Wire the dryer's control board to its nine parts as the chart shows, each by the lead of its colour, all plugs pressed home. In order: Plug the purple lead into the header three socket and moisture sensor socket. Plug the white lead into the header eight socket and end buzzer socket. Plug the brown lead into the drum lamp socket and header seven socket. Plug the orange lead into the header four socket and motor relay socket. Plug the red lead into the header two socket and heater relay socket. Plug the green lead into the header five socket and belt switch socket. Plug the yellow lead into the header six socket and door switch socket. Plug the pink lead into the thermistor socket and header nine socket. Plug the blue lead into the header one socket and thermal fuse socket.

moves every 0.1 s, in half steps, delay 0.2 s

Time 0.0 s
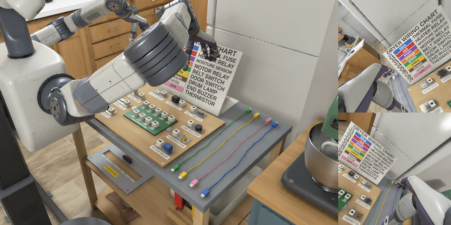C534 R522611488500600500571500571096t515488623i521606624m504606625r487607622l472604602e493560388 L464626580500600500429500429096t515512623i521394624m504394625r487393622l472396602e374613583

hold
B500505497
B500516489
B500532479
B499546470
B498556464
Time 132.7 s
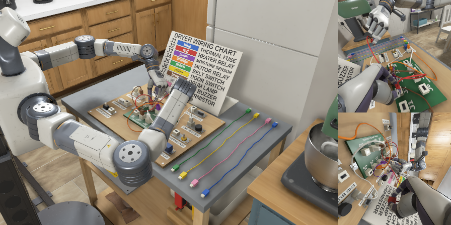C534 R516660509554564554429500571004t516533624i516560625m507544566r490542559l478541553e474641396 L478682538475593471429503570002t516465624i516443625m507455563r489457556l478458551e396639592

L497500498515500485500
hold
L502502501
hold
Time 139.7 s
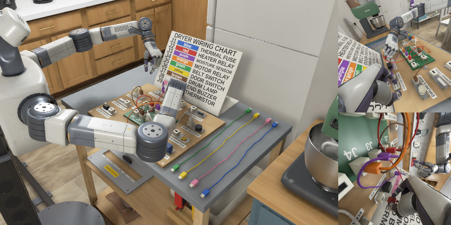C534 R510681547554564554429500571004t516533624i516560626m507544566r490542558l478541553e485648427 L472667585476594476429500571010t515471625i515436625m506457574r490460566l478461559e391632597

R501504498503500504500
R500508496506500506500
R500512496506500506500
R501510498
R500508500
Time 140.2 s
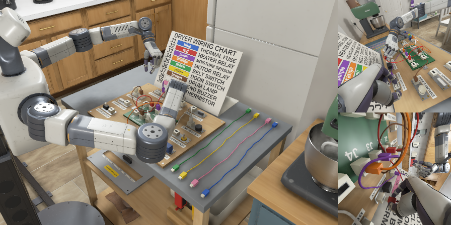C534 R510682547553564555429498571004t516533624i516560626m507544566r490542558l478541553e484650426 L472667585476594476429500571010t515471625i515436625m506457574r490460566l478461559e391632597

R499506502499500502500
R501504503491500511500
R503502502481500522500
R504498505474500529500
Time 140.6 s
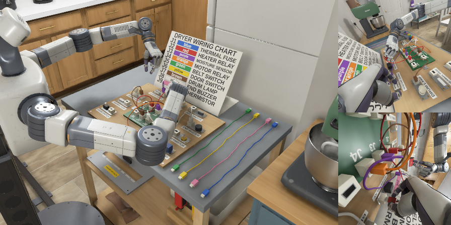C534 R510683547552564556429496571004t516533624i516560626m507544566r490542558l478541553e484651425 L472667585476594476429500571010t515471625i515436625m506457574r490460566l478461559e391632597

R504498505472500530500
R506498506472500530500i501494498
R504498505471498527500i500495498
R504498505473500528500e504472562
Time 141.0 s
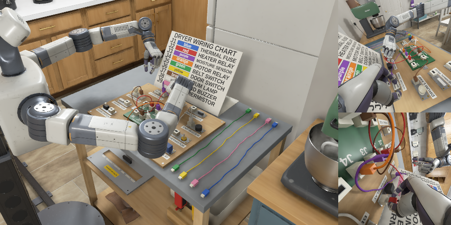C534 R511684547540579546430494571004t516533624i516560626m507544566r490542558l478541553e485648432 L472667585476594476429500571010t515471625i515436625m506457574r490460566l478461559e391632597

R504498505473500528500t500506498i501495498
R506498506472500530500
R504498505474500527500i501494499
R503498504481500517500
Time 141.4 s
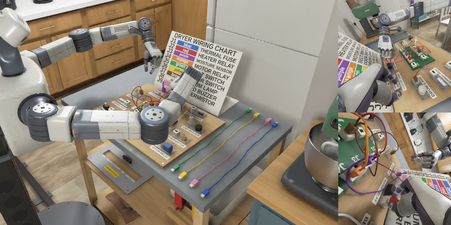C534 R511684547523592530431494572004t515533624i516560625m507544566r490542558l478541553e486644444 L472667585476594476429500571010t515471625i515436625m506457574r490460566l478461559e391632597

R500500500492500507500
hold
hold
hold
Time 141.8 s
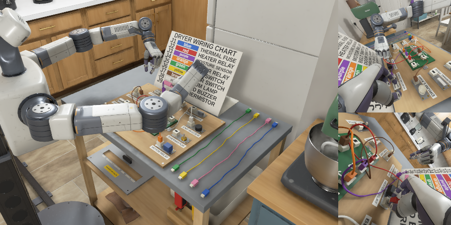C534 R511684548511598518431494573004t515533624i516560626m507544566r490542558l478541553e485642454 L472667586476594476429500571010t515471625i515436625m506457574r490460566l478461559e391632597

R503502499504504505500t501508498i501492497
R504502497510508510500i501491497m500501499r500500499l500501499
R504506497512508511500m500501498
R501506498509506508500t502510497i502490497r500501498
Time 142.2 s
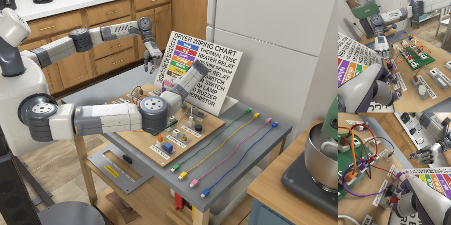C534 R511684547510598519432493573004t515533624i516560626m507544566r490542558l478541553e485642453 L472667585476594476429500571010t515471625i515436625m506457574r490460566l478461559e391632597

R501508498504502505500t502512497i502488496m500500498
R503510499t502514496i502486495l500500499
R502510501t502516495i502485494
R501510503502500501500t502517494i503483493
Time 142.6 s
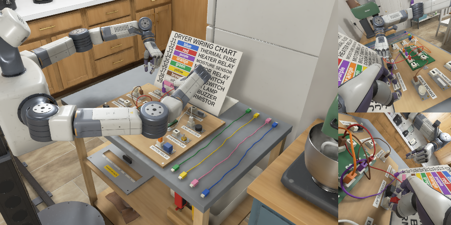C534 R511684547506597524436485575004t514533624i516559625m507545564r490543557l478542552e485645450 L472667585476594476429500571010t515471625i515436625m506457574r490460566l478461559e391632597

Rt502518494i503482493
hold
hold
R499508502496500495500t503522492i504479492
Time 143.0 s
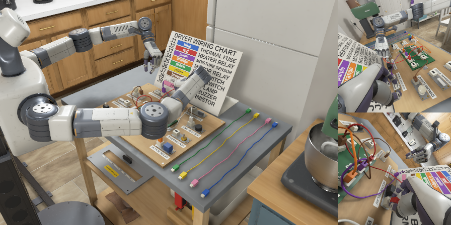C534 R511685547505597526436483575003t514534624i516559625m507545563r490543556l478541551e485646450 L471667585476594476429500571010t515471625i515436625m506457574r490460566l478461559e391632597

R496510503496500491500t505531486i506471485
R496510503495500488500t505532485i505470484
R496512503495498488500i503469484
R499514502497498494500
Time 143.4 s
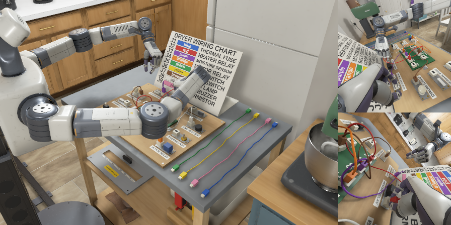C534 R511685547508597524436486575002t514534624i519559625m507545563r490543556l478541551e485645450 L471667585476594476429500571010t515471625i515436625m506457574r490460566l478461559e391632597

R502516501500500500500
R503520502
R505522503501500503500
R505524503501500503500
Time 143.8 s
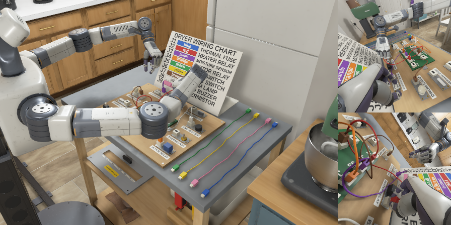C534 R511685547512596523435490575002t513535624i516559625m507545563r490543556l478541551e485645449 L471667585476594476429500571010t515471625i515436625m506457574r490460566l478461559e391632597

R505526503501498503500
R505526503501494503500
R504526505499492502500
R503518504499500502500
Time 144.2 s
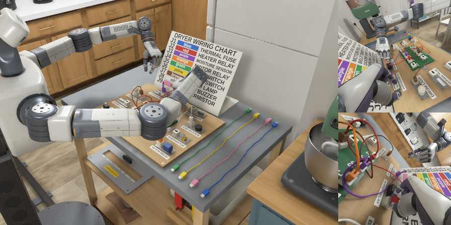C534 R511686547511596525435488575002t513535623i516559625m507545563r490543556l478541551e485646449 L471667585476594477429500571010t515471625i515436625m506457574r490460566l478461559e391632597

R503520504500510500500
R503520504500510500500e503496490
Re500498496
R504518505497502501500
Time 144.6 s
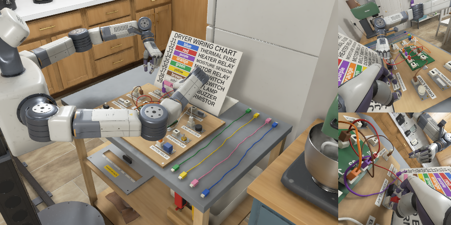C534 R511686547510596526435487575002t514535623i516559625m507545563r490543556l478541551e485647449 L471667585476594477429500571010t515471625i515436625m506457574r490460566l478461559e391632597

hold
hold
hold
R503514504494496499500t505529488i505471486l500500501
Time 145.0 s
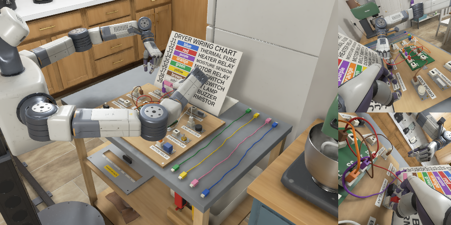C534 R511686547511596525437487576002t513535623i516559625m507545563r490543556l478541551e485646448 L471667585476594477429500571010t515471625i515436625m506457574r490460566l478461559e391632597

R500510504490494497500t503516495i502484494m500498503r500498504l501498502
R500506504490494494500t502500500i499500499m499500506r500496506l501499504
R500502504490494494500t502495501i499506500m500499507r500498505l501499505
Rt502494500i499506500m500500506l500499504
R499500502i499506500m500500503r500500502l500500502
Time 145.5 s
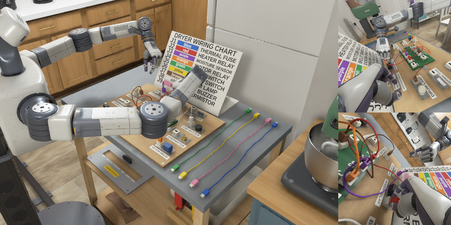C534 R511686547512597522435491575003t513534624i516559625m507543566r490541559l478540553e485644450 L471667585476594476429500571010t515471625i515436625m506457574r490460566l478461559e391632597

Ri500502500m499500504r500500502l500500502
Rt500500501m499500505
Rm500501505r500500502l500500502
Rt500501500i500499500m500501504r500500502
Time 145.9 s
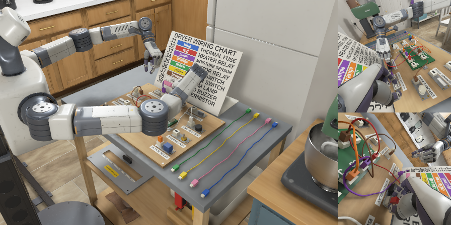C534 R511686547513597519433494574011t515528624i515565625m506543571r490540563l478540557e485643451 L472667585476594476429500571010t515471625i515436625m506457574r490460566l478461559e391632597

hold
Rl501499501
hold
R499496502m500501500 L495498497
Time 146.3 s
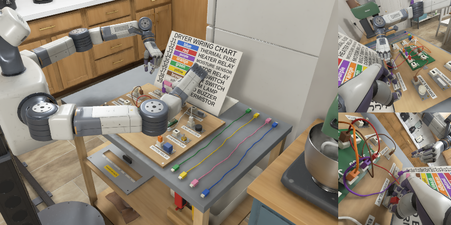C534 R511686547513597519433494574010t515529624i515565625m506544576r490540565l478539559e485643451 L472667585476594476429500571010t515471625i515436625m506457574r490460566l478461559e391632597

R498488499 L484492491497502501500
R497470498m500500499 L466482479495504504500e471490523
R495452493m500500499 L446470465493506508500e453486531
R492436489501500498500m500500498 L430460454491508511500e446484534
R488428480503502495500m500500499 L419454448490510510500e441490536
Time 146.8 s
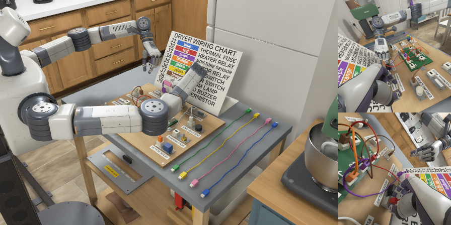C534 R511684547513597519433494574010t515529624i515565625m506544576r490540566l479539560e485642451 L469666583475594475430500572010t515471625i515436625m506457574r490460566l478461559e388631599

R484420471508504486500 L415452443489510512500e443490532
R481416457512508479500 L413452442489510512500e448490528
R475414447517510473500 L413450442489510515500e446488523
R473412441519510470500 L413450442489510515500e455488519
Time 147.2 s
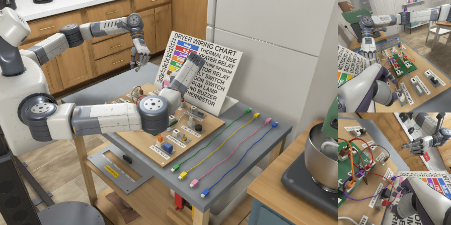C534 R509670544517596521434496575010t515529624i515565625m506544575r490540566l479539560e486636445 L454657574467590472435500576010t515471625i515436625m506457574r490460566l478461559e376629606

R473414441520510468500 L416454446490510513500e456490517
R473418446518510471500 L423458450490510510500e460492514
R479434456515510477500 L437466460491508509500e469494510
R485454469512506484500 L457474471493504508500e481494505
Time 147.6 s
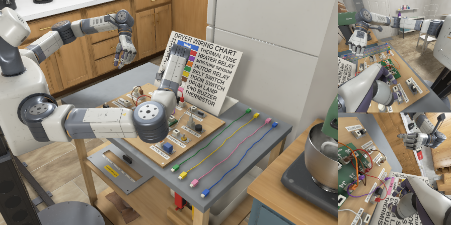C534 R505653533538588530439499579010t515529624i515564625m506544575r490540566l479539560e485630425 L437648563457585469440499580010t515471625i515436625m506457574r490460566l478461559e367626610

R493476484506504490500 L477486485496502507500
R498492495
R500500500500500500500
hold
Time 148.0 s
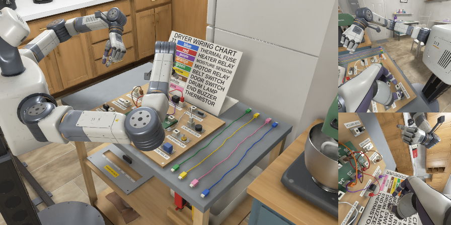C534 R502643527550579535443500582010t515529624i515564625m506544575r490540566l479539560e482627415 L427642556452582467443499582010t515471625i515436625m506457574r490460566l478461559e362625612

hold
B501499500
B502494503
B502486507
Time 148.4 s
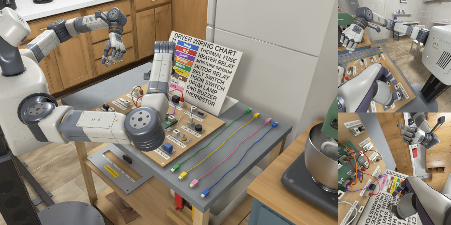C534 R502643527550579535443500582010t515529624i515564625m506544575r490540566l479539560e482627415 L427642556452581467443499582010t515471625i515436625m506457574r490460566l478461559e362625612

B504475512
R503500495 B506465516
B507456520
B508447525
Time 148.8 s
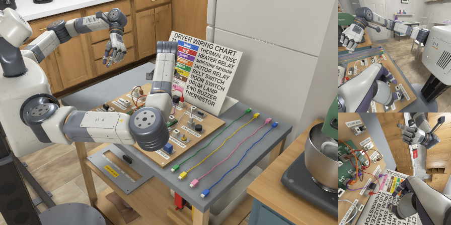C534 R504642526550579536441500581010t515529624i515564625m506544575r490540566l479539560e487627413 L428642554452581466441500581010t515471625i515436625m506457574r490460566l478461559e363625608

B508441528
B507435530
B506431532
B505428533
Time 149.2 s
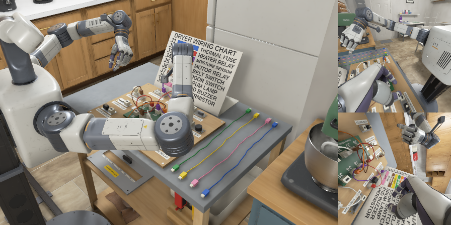C534 R515643521547579539436500577010t515529624i515564625m506544575r490540566l479539560e505627407 L438642544455581463436500577010t515471625i515436625m506457574r490460566l478461559e369625594

B504428533
B502429533
B500431532
B498435530
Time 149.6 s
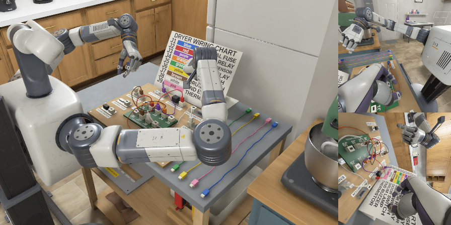C534 R530643513543579544429500571010t515529624i515564625m506544575r490540566l479539560e530627399 L450642529458581459429499571010t515471625i515436625m506457574r490460566l478461559e377625572

B497440528
B496448525
B496456521
B497465516
